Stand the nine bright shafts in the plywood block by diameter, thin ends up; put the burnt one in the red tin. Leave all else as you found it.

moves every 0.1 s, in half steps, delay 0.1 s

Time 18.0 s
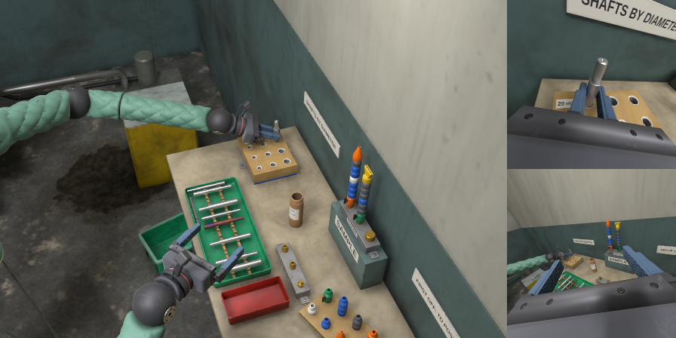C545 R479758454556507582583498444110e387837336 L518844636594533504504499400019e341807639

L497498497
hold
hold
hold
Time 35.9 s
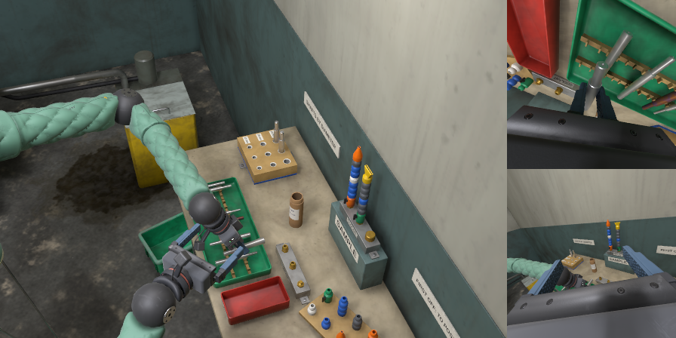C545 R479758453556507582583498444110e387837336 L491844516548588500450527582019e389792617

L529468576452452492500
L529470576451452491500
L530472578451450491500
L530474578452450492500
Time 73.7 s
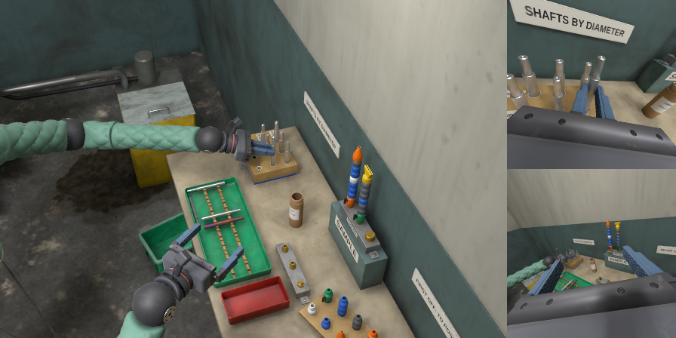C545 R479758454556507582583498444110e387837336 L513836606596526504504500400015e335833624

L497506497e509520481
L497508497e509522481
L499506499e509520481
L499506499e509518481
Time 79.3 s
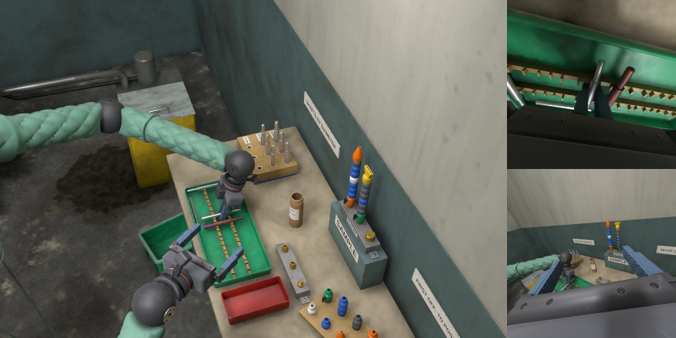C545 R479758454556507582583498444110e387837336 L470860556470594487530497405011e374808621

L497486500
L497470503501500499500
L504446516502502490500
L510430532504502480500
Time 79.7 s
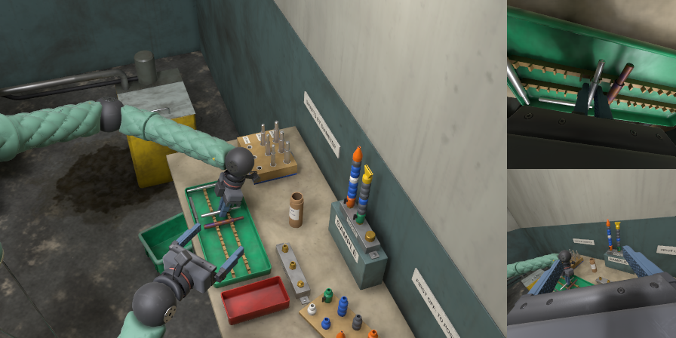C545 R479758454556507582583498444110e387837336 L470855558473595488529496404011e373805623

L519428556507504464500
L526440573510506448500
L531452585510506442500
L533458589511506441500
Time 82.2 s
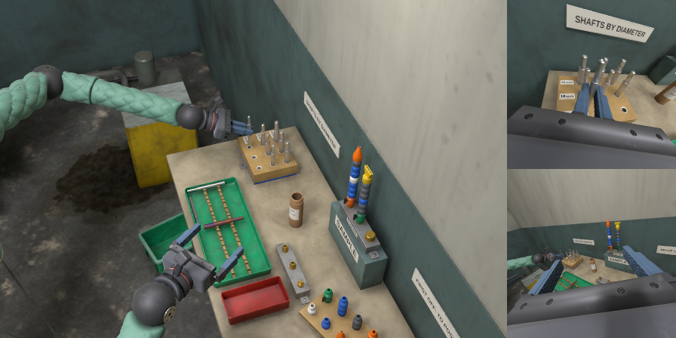C545 R479758454556507582583498444110e387837336 L495833629594533504504500400011e319794649

L494502497e508526490
L496506498e508526490
L496506498e509526489
L497506497e509526489
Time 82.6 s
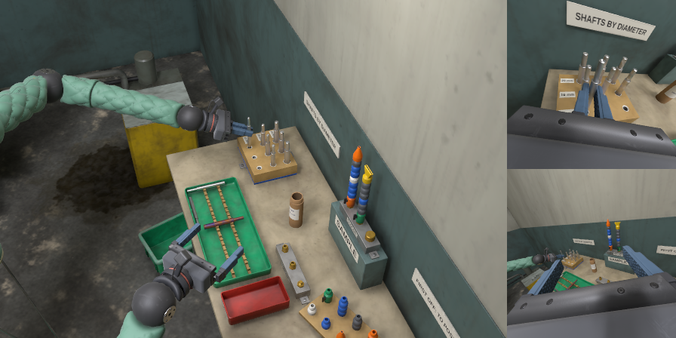C545 R479758454556507582583498444110e387837336 L495834629594533504504500400011e319797648

L497506497e509526489
L497506497e509526489
L497506500e509524489
L496508498e509524489
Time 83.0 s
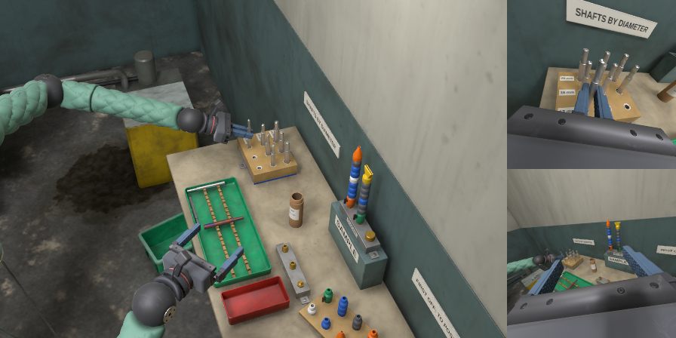C545 R479758454556507582583498444110e387837336 L495837629594533503504500400011e318802646

L496508498e509524489
L497506500e510524488
L499506499e510524488
L497506497e510524488
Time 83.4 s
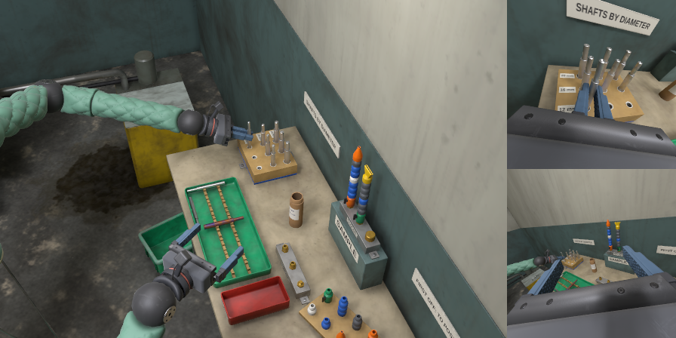C545 R479758454556507582583498444110e387837336 L495839629594533503504500400011e318805644

L496506498e508524488
L497506500e508522488
L496508498e510524488
L496506498e510524488
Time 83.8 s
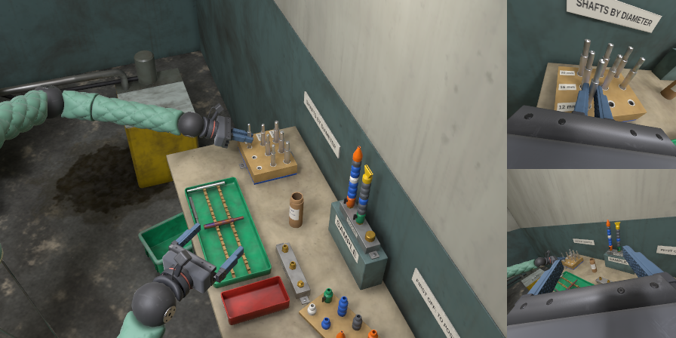C545 R479758454556507582583498444110e387837336 L495842629594533503504500400011e317810642

L499508499e510522488
L499506499e510520488
L496502498e510520488
L496500498500500500513e509520489
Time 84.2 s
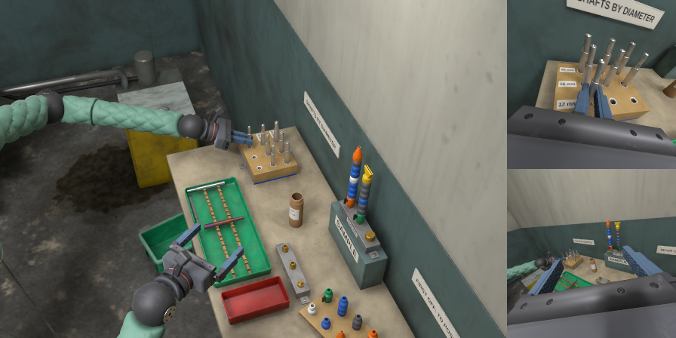C545 R479758454556507582583498444110e387837336 L495844629594533503504500400011e317814640

L497500500e509518489
Le509516489
L497496497
hold
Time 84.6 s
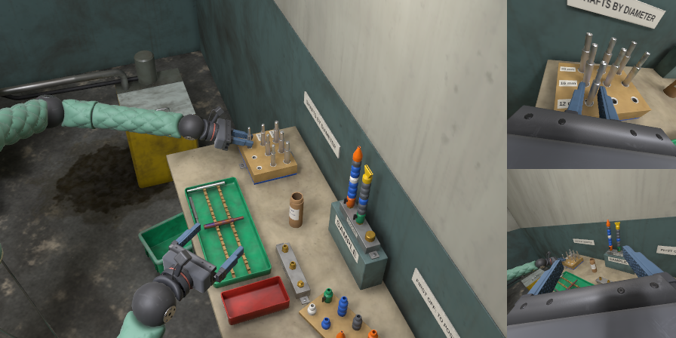C545 R479758454556507582583498444110e387837336 L495845629594533503504500400024e317818638

hold
hold
hold
hold
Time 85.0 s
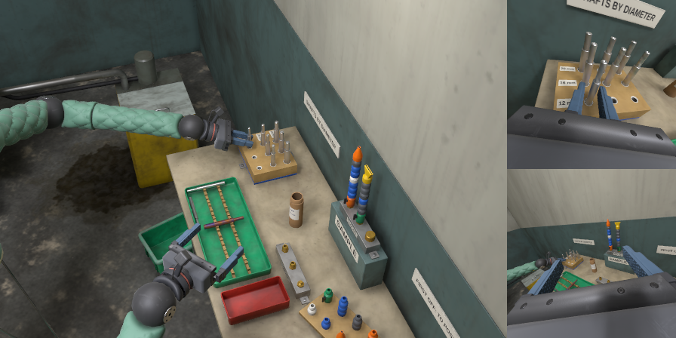C545 R479758454556507582583498444110e387837336 L495845629594533503504500400024e317818638

L485492498e497512494
L469486496e482514495
L447480486504504504500e467486511
L429474475509508510496e457444533
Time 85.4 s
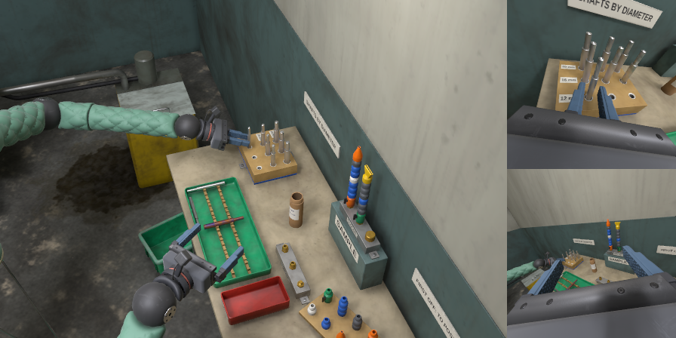C545 R479758454556507582583498444110e387837336 L488843628594534503503501400024e310818639

L425478460520518525500e474398551
L432488443528528540500e500370557
L438494429532534547500e526356552
L443500425533536548500e541380536
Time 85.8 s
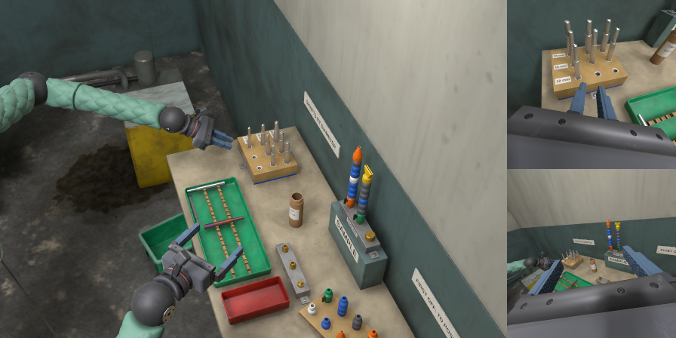C545 R479758454556507582583498444110e387837336 L474841616582557495482518403020e307791651

L448500425532534547500
L453502424532534547500
L456502421533536548500
L458502419533536548500
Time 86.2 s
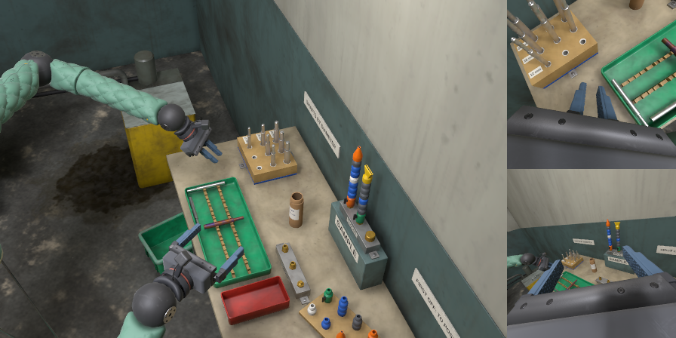C545 R479758454556507582583498444110e387837336 L465842602560580494454528415020e314782652

L463504420533534548500
L464504419533534548500
L468504423532534547500
L470506422533534548500
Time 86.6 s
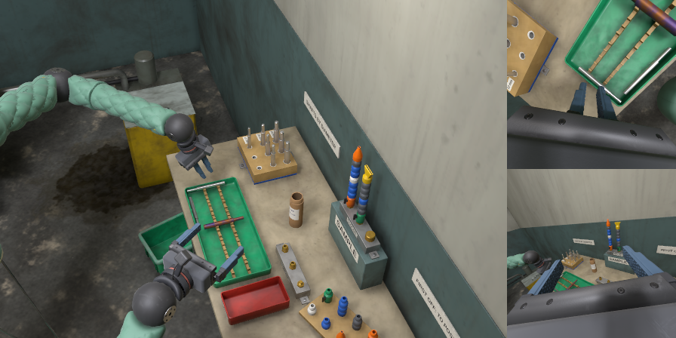C545 R479758454556507582583498444110e387837336 L456844583523597507422523441020e335798644

L471508424533534548500
L472510428532532544500
L477518439527526535500e591520452
L482526454520520528500e574494468
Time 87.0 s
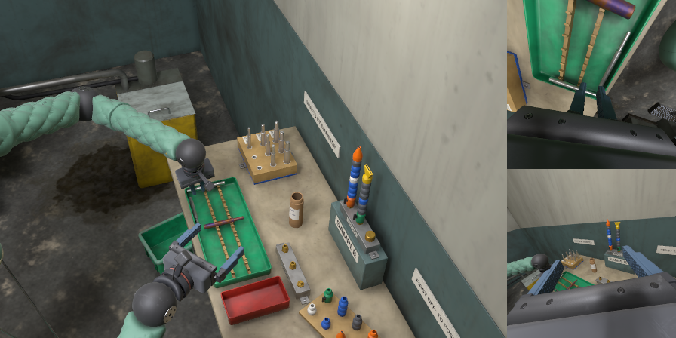C545 R479758454556507582583498444110e387837336 L451847570498597525407508463020e351806635

L487522474512512516500e549484482
L493512490e524486494
L497506500e514488498
L499502499499500501500e513492496
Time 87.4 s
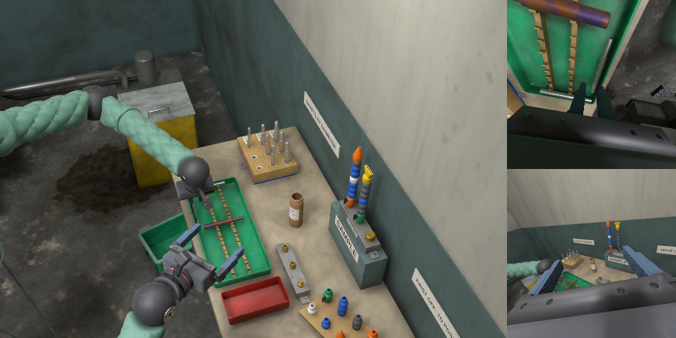C545 R479758454556507582583498444110e387837336 L449851565491594533405501470020e361803632

Le512496495
hold
hold
L497496500
hold
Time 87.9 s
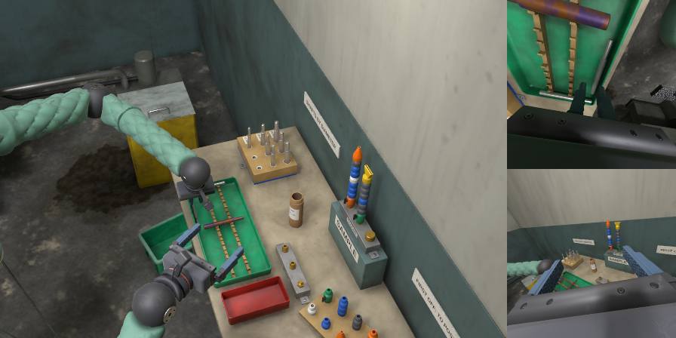C545 R479758454556507582583498444110e387837336 L449852565490594532405500470020e361801633

hold
L496504498501498499487
L494512500503498500500e511492498
L494518500e513486499
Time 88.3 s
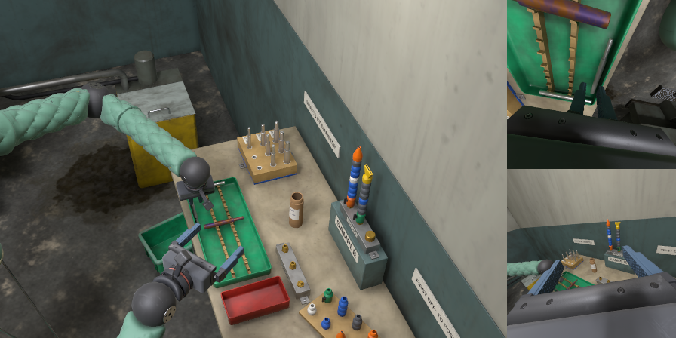C545 R479758454556507582583498444110e387837336 L448853565490594533405500469011e361800633

L496520498e509496498
L492522497
L492516497
L494508497
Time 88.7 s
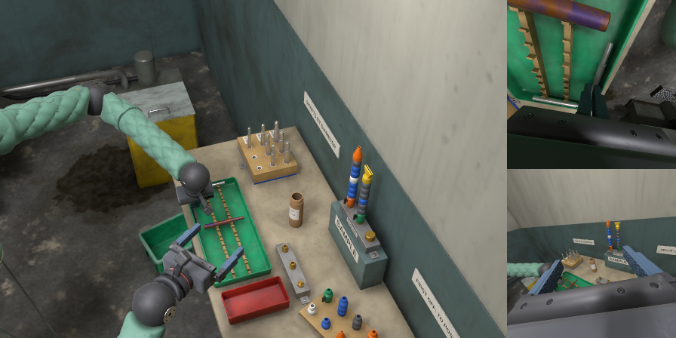C545 R479758454556507582583498444110e387837336 L448858565490594533405500469004e361799633

L499502499
L508502500
L521502505
L527502505
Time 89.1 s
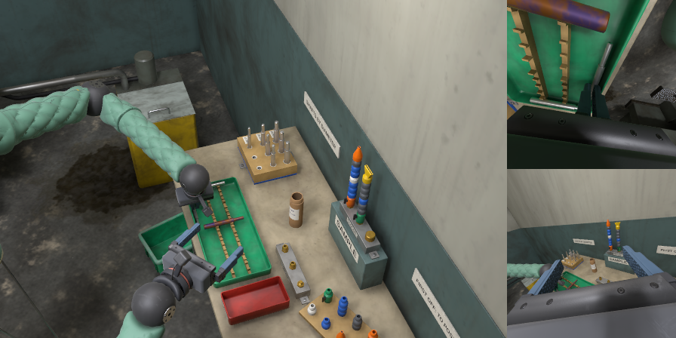C545 R479758454556507582583498444110e387837336 L448859566490594533405500469004e362799633

L525500507
L518494505
L511484501499500499516
L503476492
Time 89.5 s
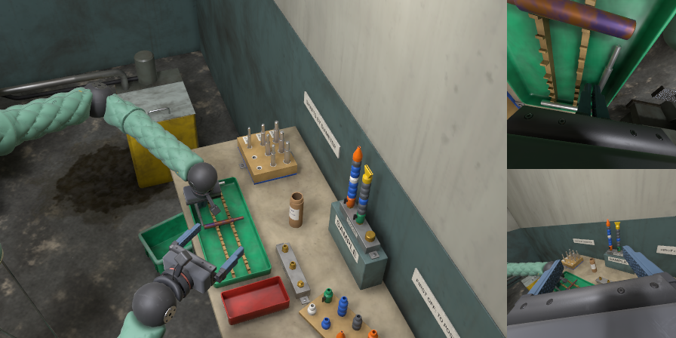C545 R479758454556507582583498444110e387837336 L454859567489594533405500469004e364799632

L495476483e520488492
L493482471e527482491
L493486463e530490486
L494490470e525498486
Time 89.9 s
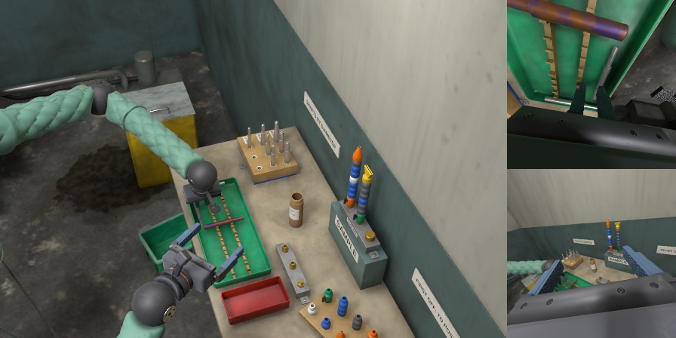C545 R479758454556507582583498444110e387837336 L453855563490594533405500469020e368796631

L495492483e519494491
L496496493e516490494
Le514490495
hold
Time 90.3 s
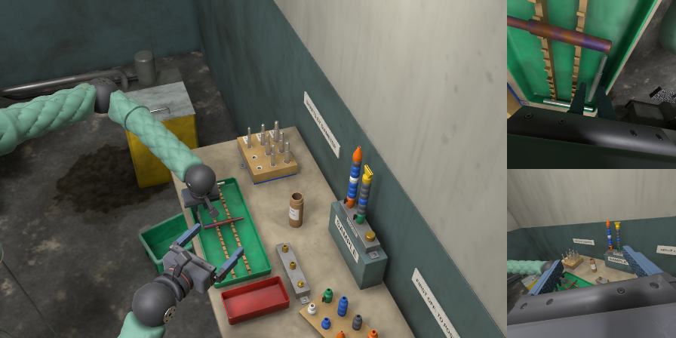C545 R479758454556507582583498444110e387837336 L453854560490594533405500470020e370793631

hold
hold
L494502497
L490508498
L487514501
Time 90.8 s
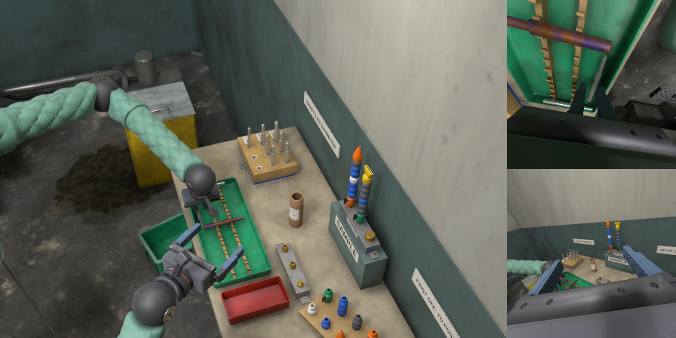C545 R479758454556507582583498444110e387837336 L452855560490594533405500469020e369793631

L489518502
L491516502
L494512503
L496508501
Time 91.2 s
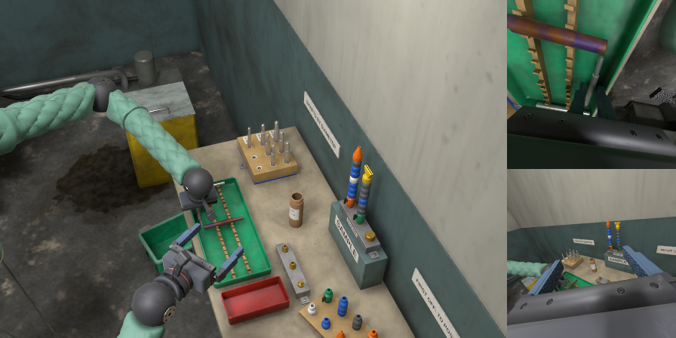C545 R479758454556507582583498444110e387837336 L451859561490594533405500469019e368794632

L497504500
L500504503
L503504503500500500492
L501500501
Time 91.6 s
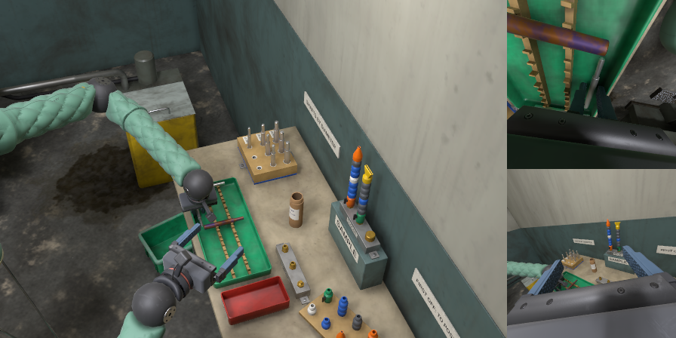C545 R479758454556507582583498444110e387837336 L451861561490594533405500469020e367794632

L500500500500500500482
hold
L499496499
L499484499
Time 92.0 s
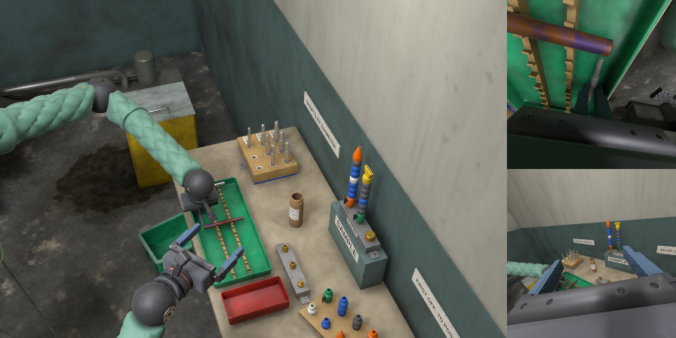C545 R479758454556507582583498444110e387837336 L451861562489594532405500470011e367794632

L501468501
L509444510493494490500
L520428522485484478500
L534430537476474465500
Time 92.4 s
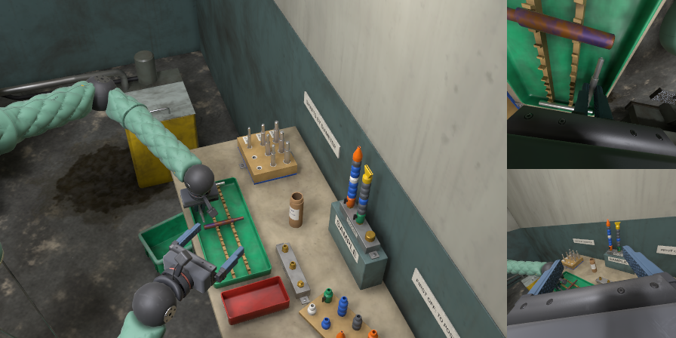C545 R479758454556507582583498444110e387837336 L452855563492595530405502468011e366792634

L542444546470466455500
L550452555466462450500
L557456559464462449500
L559460562463462447500
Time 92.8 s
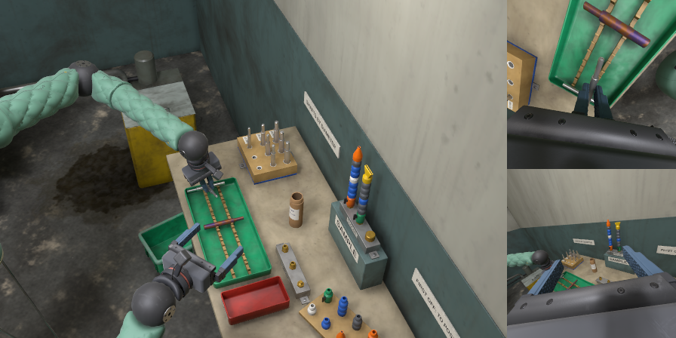C545 R479758454556507582583498444110e387837336 L463841574522597508423522440011e347782645

L558464564464462446500
L559466568464462446500
L559468568464464449500
L560470572464462446500e461490511
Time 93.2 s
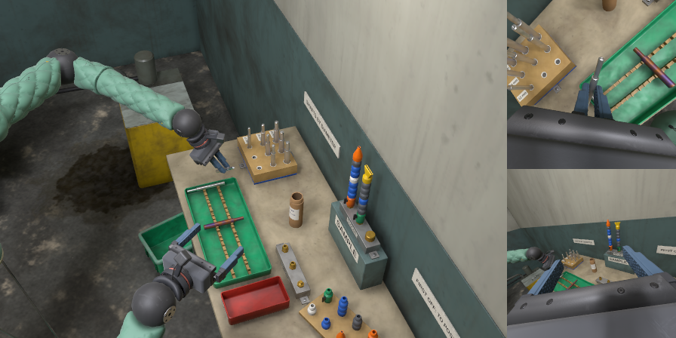C545 R479758454556507582583498444110e387837336 L477834589557582494454526415011e332776651

L559472574464460446500e473500506
L553476573466462450500
L546482566470466455500
L536490551476474465500
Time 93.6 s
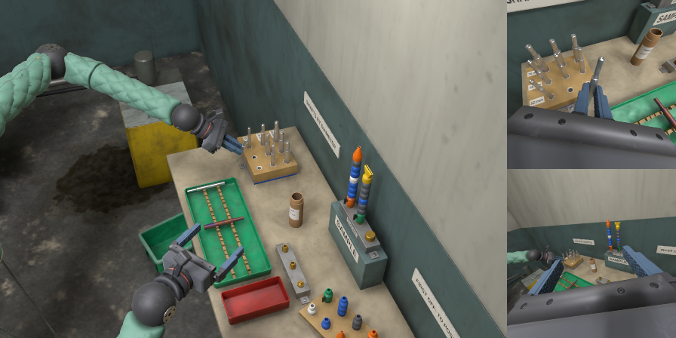C545 R479758454556507582583498444110e387837336 L489829605585553496488513402011e326778652

L524500535485484478500
L516504526491490484500
L516504521492492485500e505564482
L512504519493492490500e503582476
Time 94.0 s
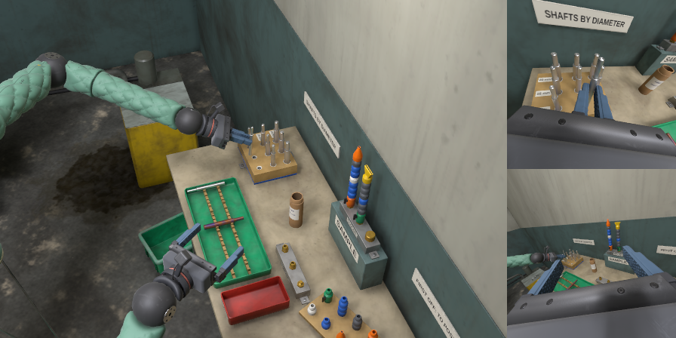C545 R479758454556507582583498444110e387837336 L495829613592538501500503400011e325787650

L505508514496494493500e501570477
L500508506e504548483
L499504501e506534486
Le508524490
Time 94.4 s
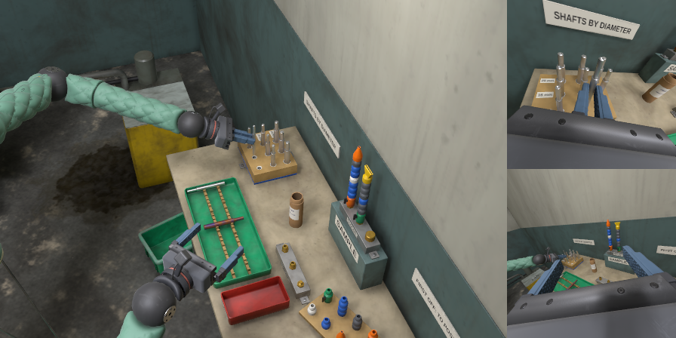C545 R479758454556507582583498444110e387837336 L497831615594534503503500400011e323797647

hold
hold
hold
L496498498
L496500498e508522490
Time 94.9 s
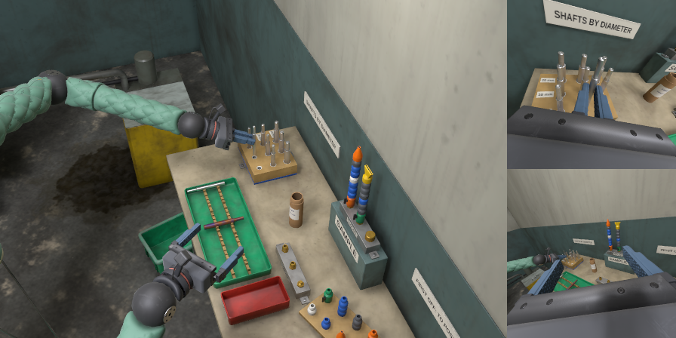C545 R479758454556507582583498444110e387837336 L497831615594534503503500400011e323798647

L496502498500498500500e505530487
L496504498e506532486
L496506498e506530486
L496508498e506530486
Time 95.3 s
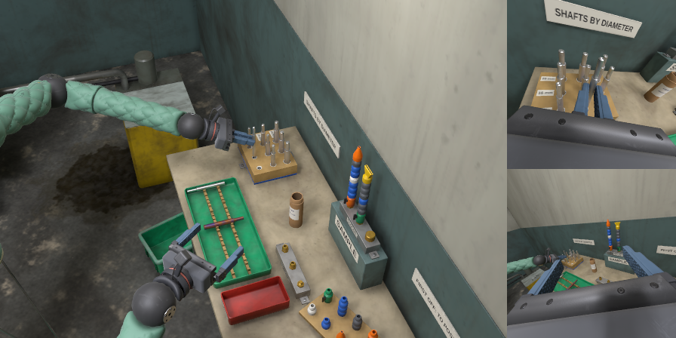C545 R479758454556507582583498444110e387837336 L496833615594535504504500400011e322803645

L499506499e506530486
L499506499e506530486
L497508497e506530486
L496506498e506530486
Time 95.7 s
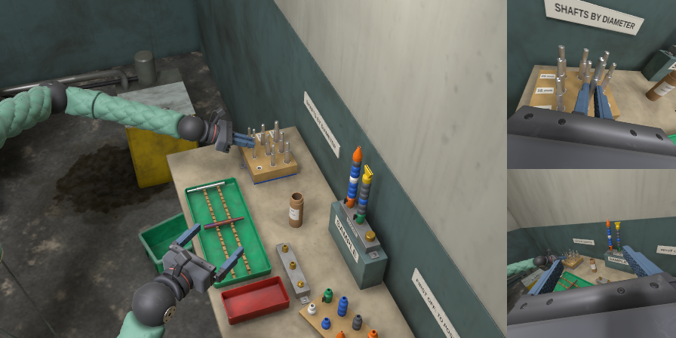C545 R479758454556507582583498444110e387837336 L496835616594535504504500400011e322806643

L496506498e506528486
L497506497e508528485
L499506499e506528483
L499508499e506528483
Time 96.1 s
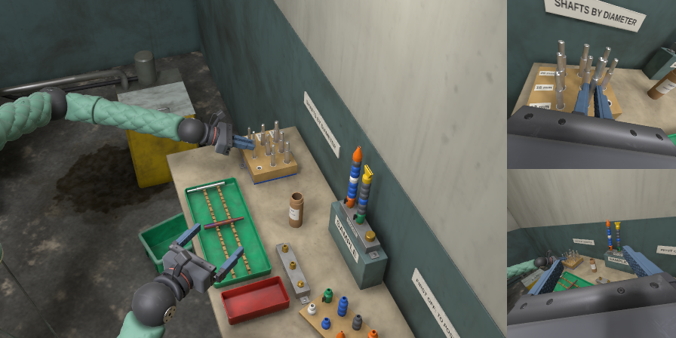C545 R479758454556507582583498444110e387837336 L496838615594535504504500400011e321812641

L497508497e506528483
L497506500e506530483
L497506500e508528485
L497508497e508526485
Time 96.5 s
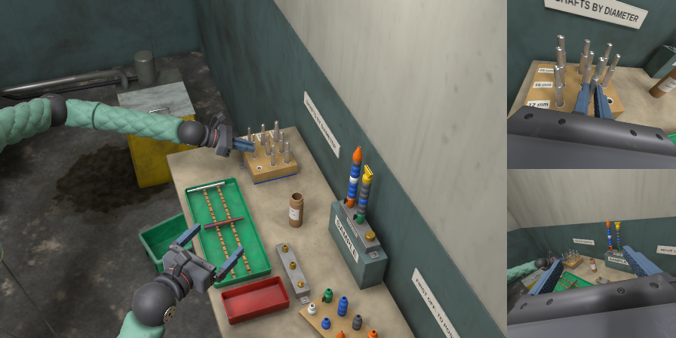C545 R479758454556507582583498444110e387837336 L496841616594535504504500400011e320818638

L497506497e506526483
L499506499e508526482
L499506499e508526482
L496502498e506524483
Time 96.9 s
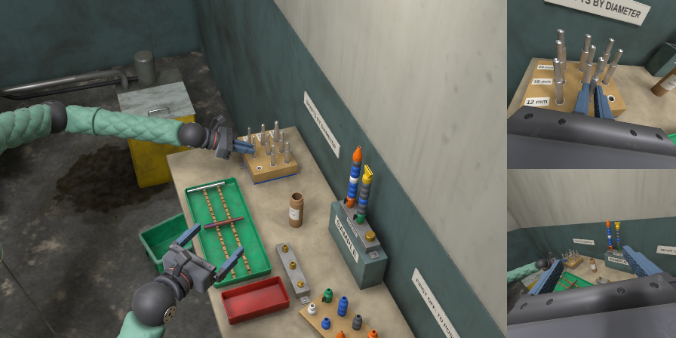C545 R479758454556507582583498444110e387837336 L496843616594535504504500400011e320822636

L496502498500500500513e508524485
Le508522485
hold
hold
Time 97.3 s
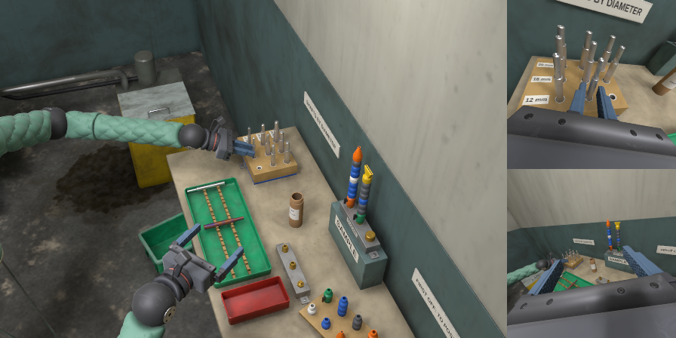C545 R479758454556507582583498444110e387837336 L496844616594535504504500400024e319826633

hold
hold
R495504510500500500460 L486492497e498520486
R495512527499498499460 L470486497e481530482
